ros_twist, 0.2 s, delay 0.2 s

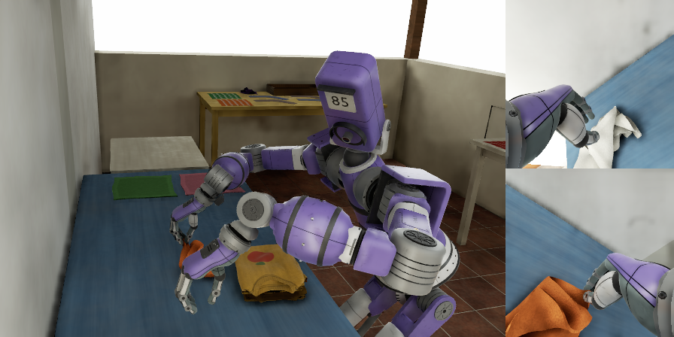R 546 -208 881, -1 0 -100, 99 -14 -1, 0, tips 15 42 123, 20 57 126, 4 55 125, -13 50 122. L 579 290 1012, 0 0 -100, -100 1 0, 24, tips 15 -27 124, 21 -66 125, 4 -66 125, -13 -67 122. Base. Camera 715 1058 1560, -27 -91 -32, -96 27 5

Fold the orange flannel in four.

right_twist: {linear: {x: 0.018, y: 0.033, z: 0.061}, angular: {x: 0.00, y: 0.00, z: 0.07}}
right_gripper: {position: 0.000}
right_thumb: {thumb_x: 0.000, thumb_y: 0.000, thumb_z: 0.000}
right_index: {index_x: 0.000, index_y: 0.000, index_z: 0.000}
right_middle: {middle_x: 0.000, middle_y: 0.000, middle_z: 0.000}
right_ring: {ring_x: 0.000, ring_y: 0.000, ring_z: 0.000}
left_twist: {linear: {x: -0.007, y: -0.106, z: -0.010}, angular: {x: 0.00, y: 0.00, z: 0.00}}
left_gripper: {position: 0.024}
left_thumb: {thumb_x: 0.000, thumb_y: 0.000, thumb_z: 0.000}
left_index: {index_x: 0.000, index_y: 0.000, index_z: 0.000}
left_middle: {middle_x: 0.000, middle_y: 0.000, middle_z: 0.000}
left_ring: {ring_x: 0.000, ring_y: 0.000, ring_z: 0.000}
cmd_vel: {linear: {x: 0.000, y: 0.000}, angular: {z: 0.00}}
